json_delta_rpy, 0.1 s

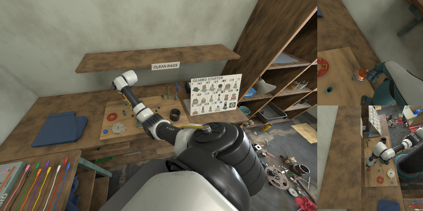R 631 -295 172, -5 -1 -100, 100 -8 -5, 40, tips 15 20 124, 24 74 125, 6 76 125, -10 41 65, -21 39 59. Base. Head -44 49. Camera 51 -58 724, 47 -46 -75, -69 -72 0

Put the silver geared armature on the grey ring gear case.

{"arm": {"position": {"x": 17.5, "y": 1.9, "z": -0.8}, "rotation": {"roll": 0.1, "pitch": -0.6, "yaw": 1.2}, "grip": 0.43, "thumb": {"thumb_x": 0.2, "thumb_y": -2.6, "thumb_z": 0.7}, "index": {"index_x": 0.0, "index_y": 3.0, "index_z": 0.8}, "middle": {"middle_x": 0.0, "middle_y": 1.5, "middle_z": 1.2}, "little": {"little_x": 0.0, "little_y": -1.0, "little_z": 0.5}}}
